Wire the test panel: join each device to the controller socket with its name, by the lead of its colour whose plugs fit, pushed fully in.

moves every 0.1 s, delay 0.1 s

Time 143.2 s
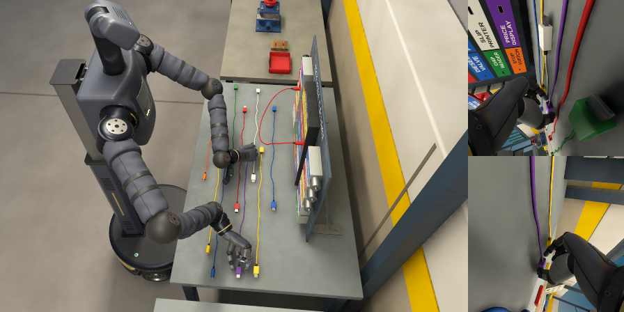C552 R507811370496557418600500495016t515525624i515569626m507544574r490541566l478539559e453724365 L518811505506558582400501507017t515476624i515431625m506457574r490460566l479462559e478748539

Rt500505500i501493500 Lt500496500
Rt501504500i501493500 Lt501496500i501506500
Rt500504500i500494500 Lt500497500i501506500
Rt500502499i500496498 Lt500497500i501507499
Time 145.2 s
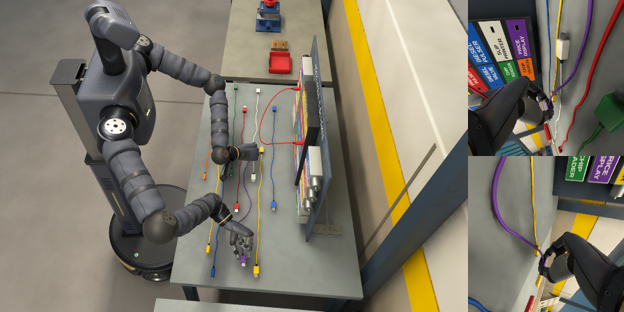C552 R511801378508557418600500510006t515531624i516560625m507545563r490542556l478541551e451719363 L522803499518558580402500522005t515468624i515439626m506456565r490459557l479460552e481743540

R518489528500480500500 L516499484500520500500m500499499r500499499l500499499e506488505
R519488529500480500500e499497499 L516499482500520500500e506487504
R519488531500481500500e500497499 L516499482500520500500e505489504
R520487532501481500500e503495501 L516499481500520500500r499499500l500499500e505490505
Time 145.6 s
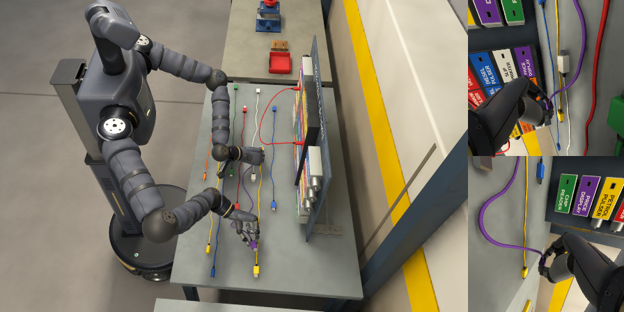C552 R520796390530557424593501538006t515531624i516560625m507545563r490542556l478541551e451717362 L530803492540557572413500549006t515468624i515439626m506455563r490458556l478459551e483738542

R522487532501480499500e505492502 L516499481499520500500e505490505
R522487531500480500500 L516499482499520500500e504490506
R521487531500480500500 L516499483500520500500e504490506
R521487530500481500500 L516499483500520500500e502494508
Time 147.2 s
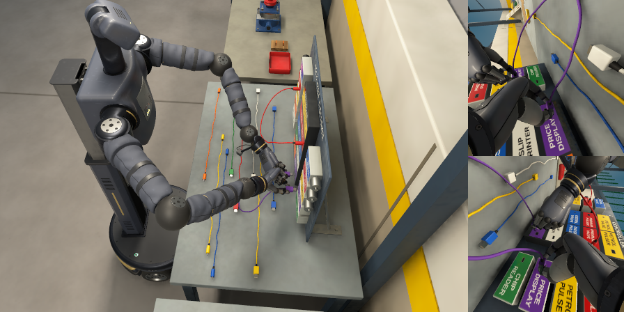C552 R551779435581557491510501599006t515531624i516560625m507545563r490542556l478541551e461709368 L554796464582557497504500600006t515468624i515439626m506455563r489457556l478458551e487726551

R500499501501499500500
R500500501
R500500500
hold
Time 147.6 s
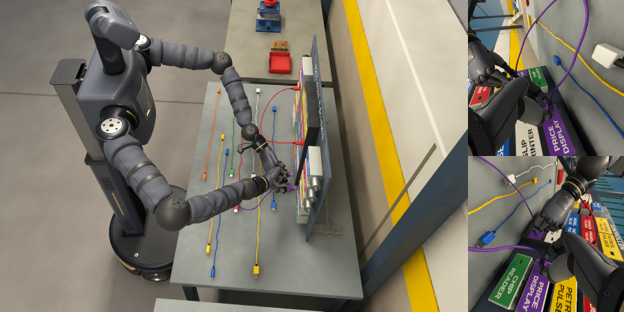C552 R552778436582557494507500600006t515531624i516560625m507545563r490542556l478541551e461710368 L553795463582557494507500600006t515468624i515439626m506455563r489457556l478458551e488725552

hold
R501500500 L503499500
R503500500 L506499500501500501500
R504500501 L506499498
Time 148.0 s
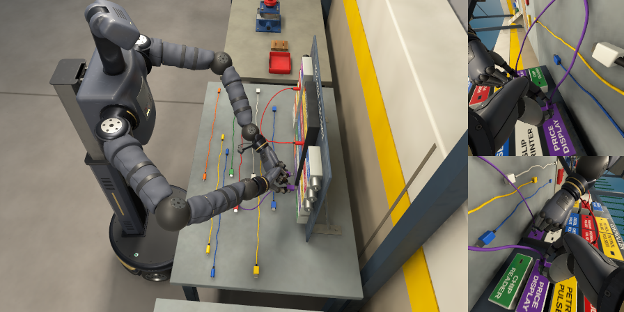C552 R552778436582557494507500600006t515531624i516560625m507545563r490542556l478541551e461710368 L554795463582557494507500600006t515468624i515439626m506455563r489457556l478458551e488725552

R504500501 L504499497
R503499498 L503499501
R501499496 L502499505
R501500500 L501500501
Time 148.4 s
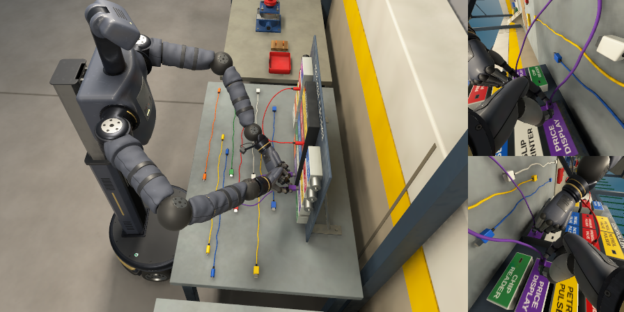C552 R554778435582557494507500600006t515531624i516560625m507545563r490542556l478541551e462710369 L556795463581558495507499600006t515468624i515439626m506455563r489457556l478458551e488723550

R502501504 L500501496
R502501500 L501501499
R502500496 L502501504
R502500498 L502500502
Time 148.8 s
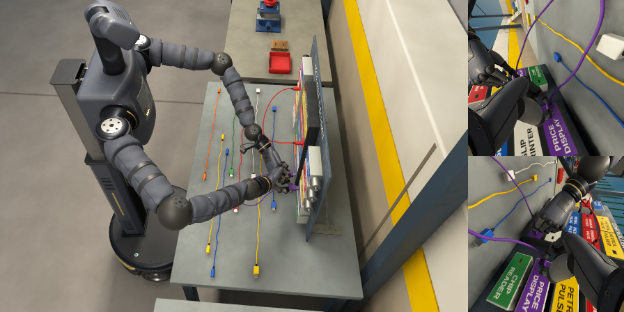C552 R554779435582557494507500600006t515531624i516560625m507545563r490542556l478541551e462711369 L557795463581558495507499600006t515468624i515440626m506455563r489457556l478458551e488724549

R503499502 L502500497
R504500501 L503500497
R505500499 L504500500
R507500498 L506500502
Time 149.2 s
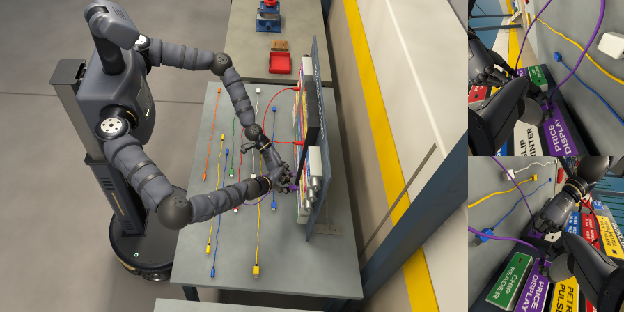C552 R554778436582557494507500600006t516531624i516560625m507545563r490542556l478541551e462711369 L557795463581558495507499600006t516468624i515440626m506455563r489457556l478458551e488724549

R508500498 L508501502
hold
hold
hold
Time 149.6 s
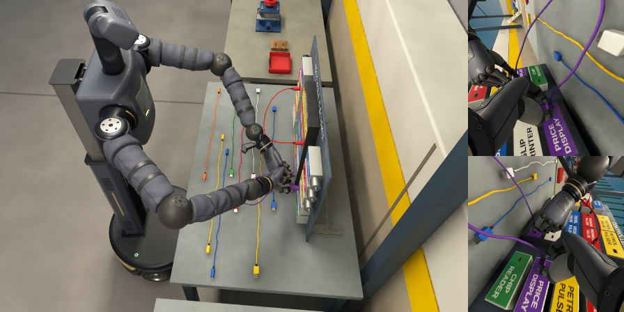C552 R555778436582557495507500600006t516532624i516560625m507545563r490542556l478541551e463711370 L557795463581558494508499600006t516468624i515440626m506455563r489457556l478458551e488724549

hold
R507501497 L508501503
R509501496500499500500t502523492i504477491r500501500 L510502504500501499500t501475491i505526489
R511501495499495500500t503533485i506468484 L513502505501506499500t503466484i507535481
R513501493498492500500t503533485i505467483 L514502506502508501500t502465484
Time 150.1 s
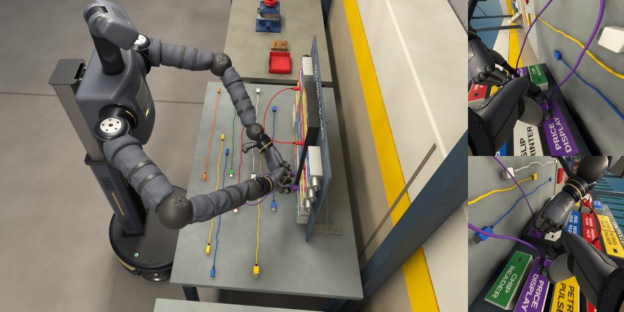C552 R556778435582557495506499600005t516532624i517560625m507545563r490542556l478541551e463711370 L558795463581558493509499600005t516468624i515440626m506455563r489457556l478458551e488725549

R515501495499497504500 L516501504502503504500t502466484i507535481
R518499497499504506500 L518500502502496506500
R518500498498508501500i506466482 L519501501501492501500
R516504499498508494500 L518504501501491494500t503466484
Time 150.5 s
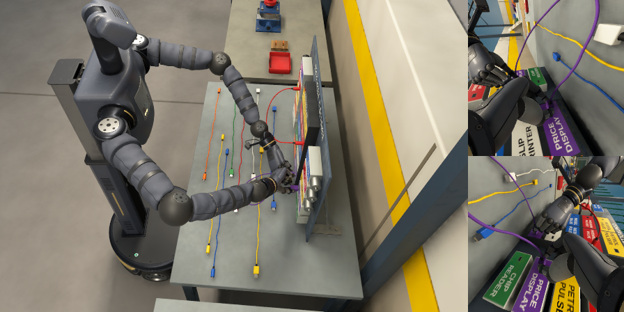C552 R557778435579561499501501600004t517533623i517560625m507545563r490543556l478541551e465708372 L559794463578562490515498599004t517467624i516440626m506455563r489457556l478458551e489721546

R514505497499502491500 L516507503501497491500
R514506495499496491500 L515506505500503491500
R516504495499496497500 L516505506500504497500
R517502495500499504500 L518503505501501504500
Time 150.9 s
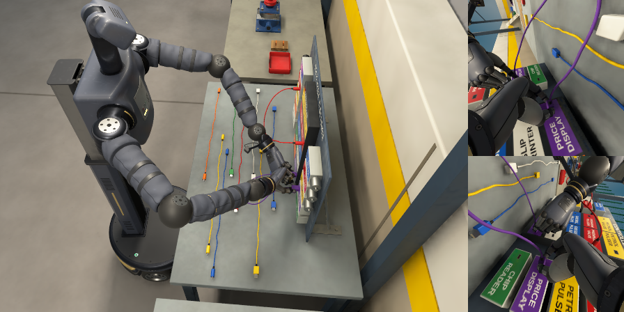C552 R557778435584554496503502600004t518533623i516560625m507545563r490543556l478541551e463714371 L560794463584554492512496599004t518467624i516440626m506455563r489457556l478458551e487727547

R517501495
L518503505
R516503495500502500500 L517504505500498500500
hold
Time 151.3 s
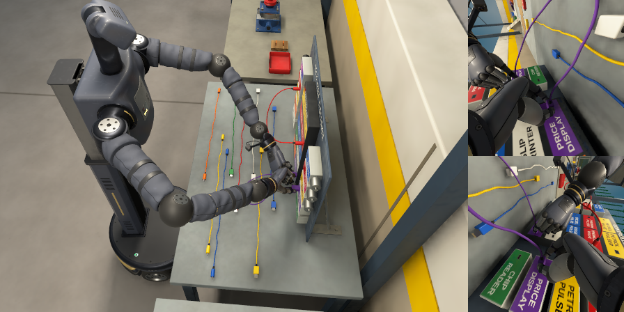C552 R558778435582557498501502600004t519533623i516560625m507545563r490543556l478541551e464711371 L560794463581558491514496599004t518466624i516440626m506455563r489457556l478458551e488724546

hold
hold
hold
R508501498t500520492i504478491 L508502502t500479492i503523491
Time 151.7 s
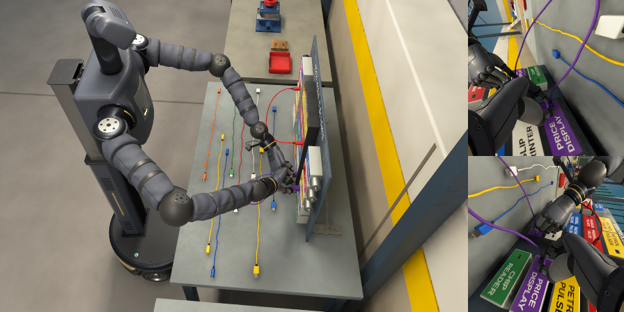C552 R558778435582558498501502600004t519533623i516560625m507545563r490543556l478541551e465711371 L560794463581558491514496599004t518466624i516440626m506455563r489457556l478458551e488724546

R500499499t500503499i501496499 L500500500t500496499i500504499
R494500500t499499500i497501500 L495499500t501501500i501499500e502490504
R487501501t498498500i495502499 L488499501t501502500i501498500
R480498502t500497500i498503500 L480497500t501503500i501498500
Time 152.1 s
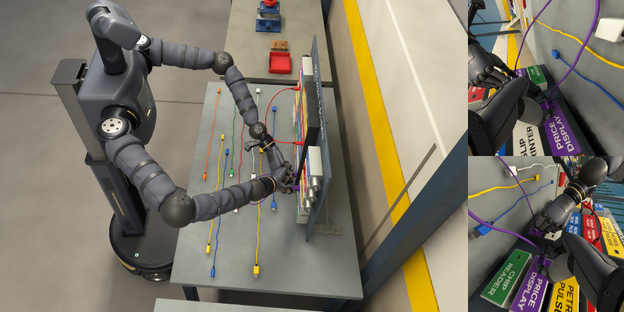C552 R557778435582557497502502600008t518531624i517562626m507545563r490543556l478541551e463709370 L559794463581558492512496599007t518468624i516436626m506455563r489457556l478458551e489721548

R475495503i499502500 L476496499t500505500i500496499m500500502r500501501l500501501
R478495502t499498500i499502500m500499502r500499502l500499501 L479495498t498504500i499496499m500499504r500501504l500500503
R484496500t498498501i500502500m500499505l500499503 L484497497m500502507l500501504
R492498501t498498501i500502500r500498506 L492498499t497501500i499500500r500501507l501502506
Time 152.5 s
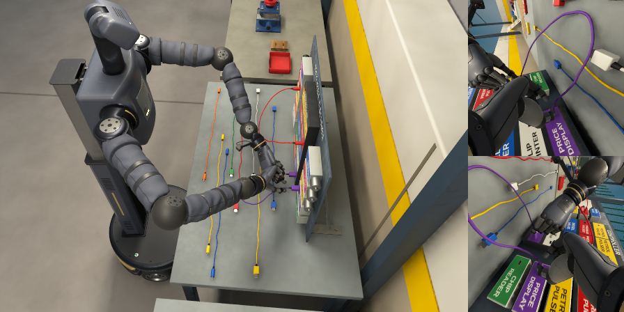C552 R547776436582557497502502600011t518528623i515565625m507544564r490542557l478541552e459706367 L550793462581557492512496599014t517473624i516433625m507455566r490458559l478458553e489718551

Rt498499501m499498505r500499504l501499505 L498499500m500501503
Rt498500500m499498504l501499504 Lm500500502r500501504l501500502
Rm500499504r500500502l500500503 Lm500500502l501500501
R500500500l500500502 Lm500500502r500500501l500500501
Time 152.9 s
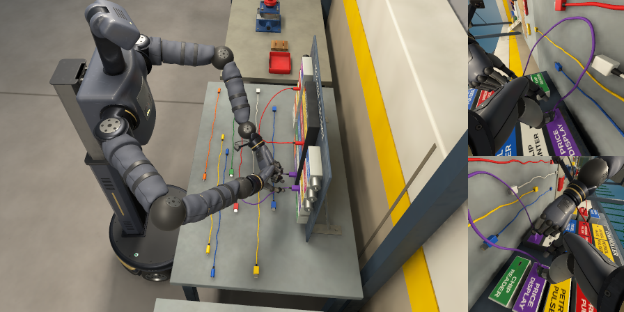C552 R546776436582557497502502600012t516527624i515567626m506542571r490541562l479539557e458705366 L549792462581558492512496599014t515473624i515433625m507457571r490460565l478460558e489717551

Rr500500502 L498500499m500500502r500500501
Rm500501501r500500502 L496499499m500500502
Rm499501501r500500502l501500501 L495499499
Rm499501501 L496499500l501501501
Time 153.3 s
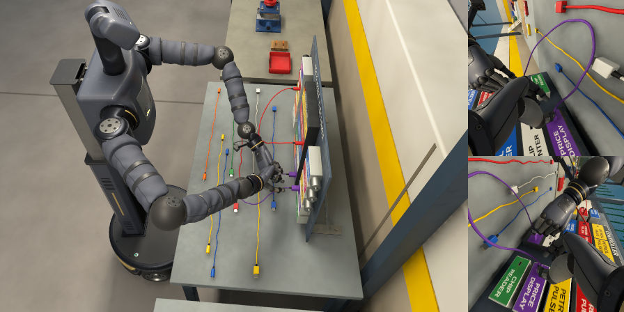C552 R546776436582557497502502600012t515527624i515567626m507543573r490541565l478539559e458705366 L548792462581558492512496599013t515473624i515433625m507457573r490460566l478460559e489717551

Rm500501501 L496499500
L496498500
L496498499
L496499499
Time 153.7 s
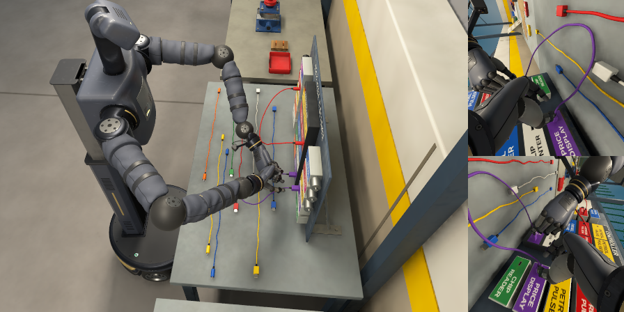C552 R546776436582557497502502600013t515527624i515567626m506543574r490541565l479539559e458705366 L546792462581558492512496599013t515473624i515433625m507457573r490460566l479461560e489717551

hold
L499500500
hold
hold
R500500501500502500500t500498500i500502500 L496500504500498500500t500502500i500498500
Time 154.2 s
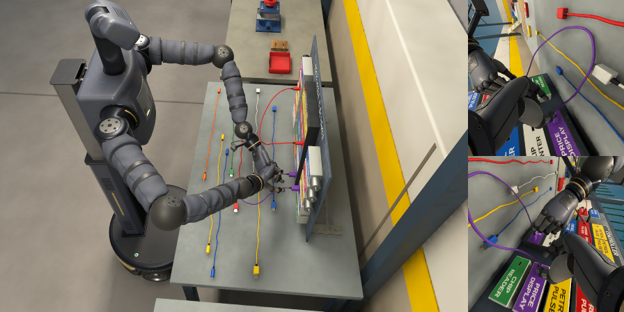C552 R546776436582557497502502600013t515527624i515567626m507544574r490541565l479539559e458705366 L545792461581558492512496599013t515473624i515433625m507457573r490460566l479461560e489716551

R499500502500504500500e505493504 L492500509500495500500e499503508
R499500504500508500500t500498500 L485501517500492500500e497509517
R499500506500512499500 L479502524500488500500e494517524
R498501507500515500500 L474503530499484500500
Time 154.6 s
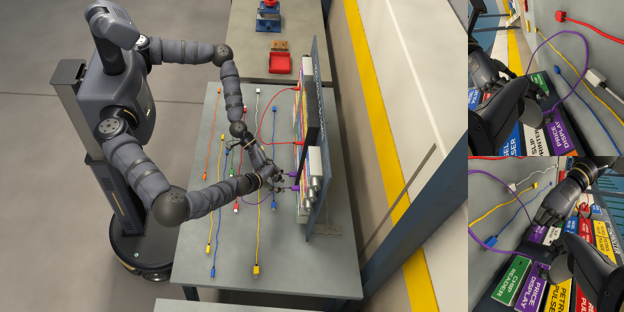C552 R546776436581557490511502599016t515525624i516569626m507544574r490541565l479539559e460703367 L541792466582558499503496600016t515475624i515431625m507457574r490460566l479461560e489718555

R498502506500517500500e512499510 L472504534499482499500
R498502506500518500500e513507512 L472504536500482499500
R498503506500518500500e513512512 L474504538500481500500
R499502506500518499500e515510514 L477505541500481500500
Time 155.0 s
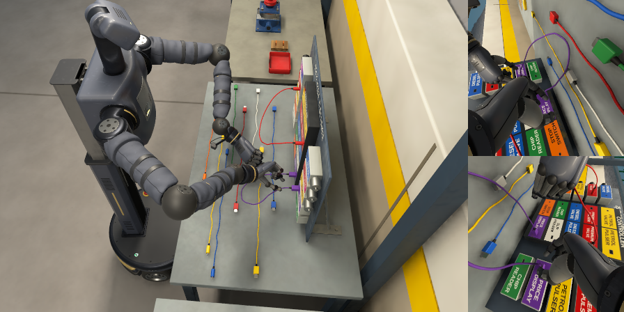C552 R545777438576557470535502594016t515525624i516569626m507544574r490541565l479539559e466702372 L529794482580557520478497597016t515475624i515431625m507457574r490460566l479461560e485725566

R498503506500519499500 L480506544500481499500
R498503507500519500500 L483506546500481499500e490510519
R499504507500518500500 L487506547500481500500
R500505506500518499500 L494505547500481500500
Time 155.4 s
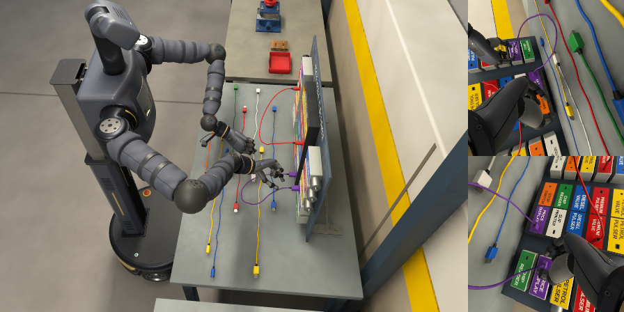C552 R544778440565557451559501580016t515525624i516569626m507544574r490541565l479539559e472706379 L520796502571557540452498588016t515475624i515431625m507457574r490460566l479461560e481730574

R500507505500518499500 L500504547500481500500e489505519
R500508505500518500500 L508503547501481499500e491501517
R500511503500518500500 L513502547501481499500e492498516
R500513502500518500500 L518502546500481500500e492498515
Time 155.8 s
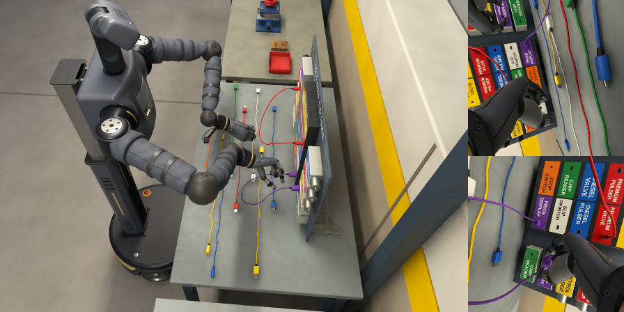C552 R543781442550557435578501562016t515525624i516569626m507544574r490541565l479539559e479711389 L520797523558557559430498571016t515475624i515431625m507457574r490460566l479461560e476732583

R500515500500518500500 L522501545500481500500e493497513
R500516499500518499500 L524501543500481500500e495497509
R500516498500518499500 L527501542500481499500e497497506
R501515498500518500500 L530501540500481499500e499499502
